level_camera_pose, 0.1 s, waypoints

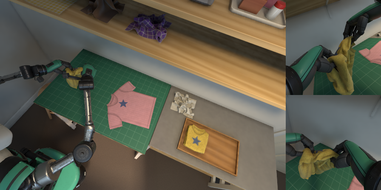R -285 754 556, -40 84 37, 19 -32 93, 0, tips 18 46 121, 21 62 125, 4 60 124, -13 56 121, -27 58 109. L -390 787 579, 53 83 20, -51 50 -70, 0, tips 15 -47 121, 21 -62 126, 4 -60 125, -13 -55 122, -27 -57 109. Base. Camera 1007, 10 87 48, 99 -12 0
R429688389460584537519468593000t500500500i500500500m500500500r500500500l500500500 L403697395553583520449550430000t500500500i500500500m500500500r500500500l500500500 B500500500

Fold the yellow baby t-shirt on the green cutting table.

R427682389470586540516463591000t501513495i500486495m500495498r500502500l500501500 L402696395554582519450550429000t503481490i499518493m500507497l500498500
